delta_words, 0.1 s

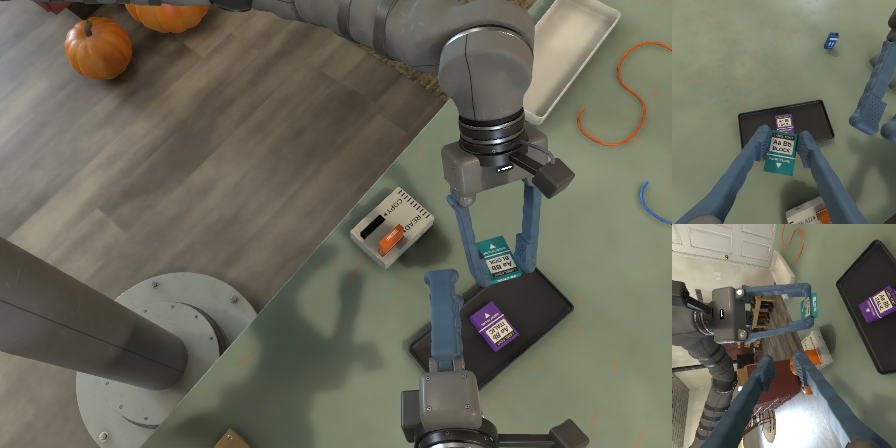R 77 576 149, 5 40 91, 21 89 -41, 27. L 154 632 201, 17 81 -56, -96 0 -29, 39. Camera 759, -6 93 37, 100 7 0

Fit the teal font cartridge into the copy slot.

R right 9 down 19 away 22 tipleft 9 L left 42 up 17 away 18 tipnear 6 cw 9 tipright 3 close 6
